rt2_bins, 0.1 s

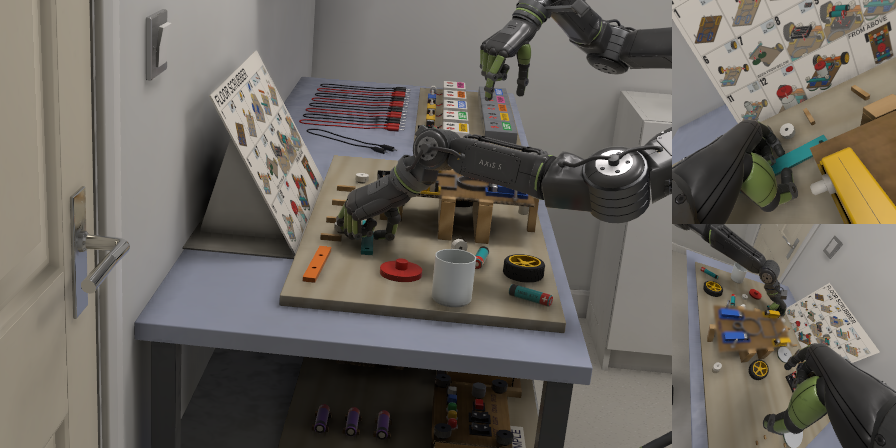R 452 -205 1046, 0 0 -100, 71 70 0, 50, tips 15 3 125, 15 91 125, 6 44 74, -10 40 66, -22 39 59. L 680 118 835, 1 -23 -97, -100 -5 0, 9, tips 18 -29 107, 18 -62 108, 6 -43 74, -10 -40 66, -22 -39 60. Base. Camera 598 1779 1453, 8 -94 -34, -99 -10 6

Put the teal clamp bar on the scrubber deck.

0 128 128 128 128 128 128 123 128 128 128 128 128 128 128 128 128 128 128 128 128 128 128 128 128 128 128 128 128 241 128 128 128 127 125 128 128 128 128 128 128 128 128 128 128 128 128 128
